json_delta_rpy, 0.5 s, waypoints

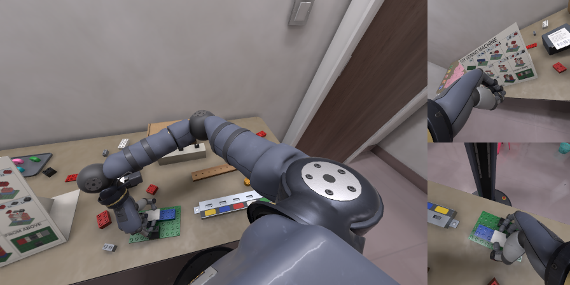R 358 -15 35, 3 -50 -86, -80 51 -33, 16, tips 17 24 108, 18 66 108, 6 46 63, -10 43 56, -22 42 51. L 397 360 266, 0 0 -100, -100 0 0, 0, tips 15 -41 124, 23 -50 125, 6 -49 125, -10 -41 60, -22 -40 55. Base. Head -42 46. Camera 110 -54 550, 52 -47 -72, -67 -74 0

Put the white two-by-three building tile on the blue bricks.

{"right": {"position": {"x": 0.2, "y": 0.6, "z": -10.5}, "rotation": {"roll": -0.2, "pitch": -0.1, "yaw": -0.3}, "grip": 0.01, "thumb": {"thumb_x": 0.0, "thumb_y": 10.0, "thumb_z": -4.0}, "index": {"index_x": 1.8, "index_y": -10.2, "index_z": -5.2}, "middle": {"middle_x": 0.0, "middle_y": 0.0, "middle_z": -0.1}, "ring": {"ring_x": -0.1, "ring_y": 0.1, "ring_z": -0.3}, "little": {"little_x": 0.3, "little_y": 0.0, "little_z": 0.1}}, "left": {"position": {"x": 0.0, "y": -0.3, "z": 0.0}, "thumb": {"thumb_x": 0.1, "thumb_y": -2.3, "thumb_z": -0.8}, "index": {"index_x": 0.0, "index_y": 1.3, "index_z": -0.2}, "middle": {"middle_x": 0.2, "middle_y": 1.0, "middle_z": -0.6}, "ring": {"ring_x": -0.1, "ring_y": 0.0, "ring_z": -0.7}, "little": {"little_x": 0.9, "little_y": 0.1, "little_z": -0.6}}, "base": {"forward": -0.1, "left": 0.0, "turn_left": 0.0}}
